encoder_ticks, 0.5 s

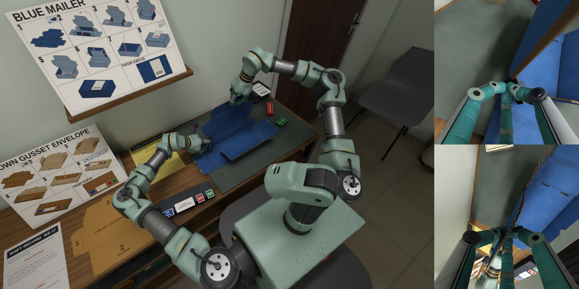R joints 117 39 -97 85 -103 97 22, 591 -196 237, 29 21 -93, -96 12 -27, 0, tips 0 -10 146, 5 3 146, -4 4 146. L joints 85 28 -89 87 -88 53 -85, 584 -28 55, 14 -71 -69, -55 -63 54, 0, tips 0 6 146, 7 -5 147, -7 -5 147. Torso joints 283. Base. Camera -42 234 862, 57 -29 -77, -52 -85 -6
3383,2490,941,3012,873,3154,2303,0,0,-10,146,5,3,146,-4,4,146,3016,2367,1036,3033,1051,2649,1083,0,0,6,146,7,-5,147,-7,-5,147,283,0,0,2048

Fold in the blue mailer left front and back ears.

3383,2488,940,3013,870,3152,2308,42,0,19,124,-28,-17,110,31,-17,110,3033,2317,972,3178,633,2514,1542,0,0,3,144,3,-3,145,-3,-2,144,283,0,0,2048
